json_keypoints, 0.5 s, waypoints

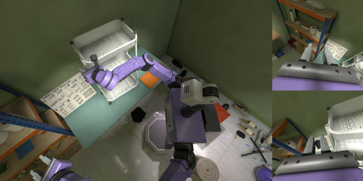R 635 -165 728, 79 -51 -34, -59 -78 -21, 21. L 677 272 762, 88 -25 -41, -27 -96 0, 38. Base. Camera 329 210 1259, 4 -44 -90, -100 -4 -2
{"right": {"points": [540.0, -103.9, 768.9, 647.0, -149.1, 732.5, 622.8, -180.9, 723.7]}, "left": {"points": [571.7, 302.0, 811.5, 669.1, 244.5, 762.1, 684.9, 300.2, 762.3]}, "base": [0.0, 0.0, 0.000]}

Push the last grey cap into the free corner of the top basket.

{"right": {"points": [568.2, -117.4, 812.5, 671.7, -165.0, 773.5, 661.7, -182.5, 773.4]}, "left": {"points": [571.6, 302.2, 811.4, 669.1, 244.5, 762.2, 684.9, 300.3, 762.3]}}
